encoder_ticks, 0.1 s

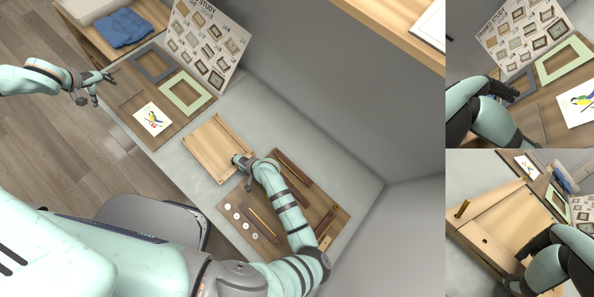R joints 14 51 -35 103 80 -56 -12, 389 -222 29, 0 1 -100, 55 83 1, 10, tips 13 24 104, 13 55 105, 5 38 53. L joints 64 88 -71 125 73 -59 73, 447 285 244, 0 -1 -100, -99 17 0, 81, tips 13 10 103, 18 -89 104, 3 -89 105. Torso joints 333. Base. Camera 126 -157 871, 36 1 -93, 25 -96 8
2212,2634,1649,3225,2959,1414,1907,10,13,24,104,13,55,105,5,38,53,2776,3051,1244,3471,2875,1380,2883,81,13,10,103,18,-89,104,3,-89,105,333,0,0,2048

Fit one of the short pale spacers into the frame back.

2211,2632,1649,3219,2961,1415,1908,0,15,35,101,14,43,101,5,38,53,2777,3050,1244,3471,2876,1379,2882,81,13,10,103,18,-89,104,3,-89,105,333,0,0,2048
